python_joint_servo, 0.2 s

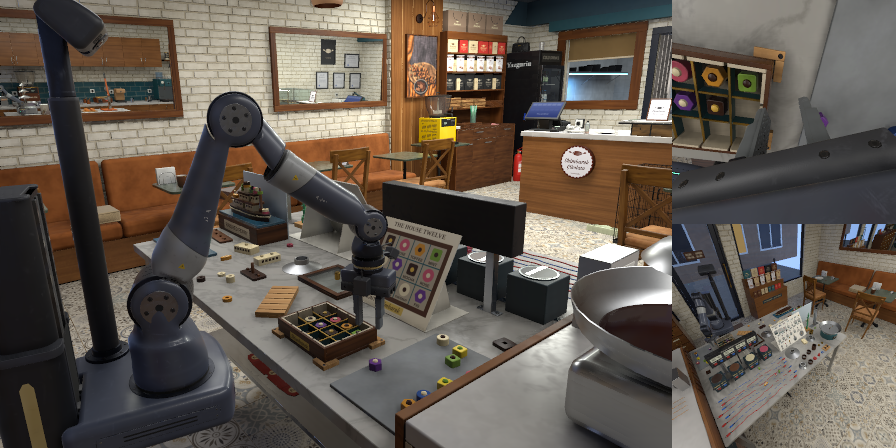R joints 10 31 95 0 54 -49, 473 -73 80, 0 0 -100, 62 -78 0, 36. Torso joints 445. Base. Camera 19 -913 561, 40 88 -26, 91 -42 -3
arm.servo_j([0.177, 0.549, 1.652, 0.002, 0.937, -0.848])
arm.gripper.move(0.036)
torso.move(0.445)
base.move(0.000, 0.000, 0.000)

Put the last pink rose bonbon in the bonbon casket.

arm.servo_j([0.234, 0.597, 1.573, 0.005, 0.966, -1.070])
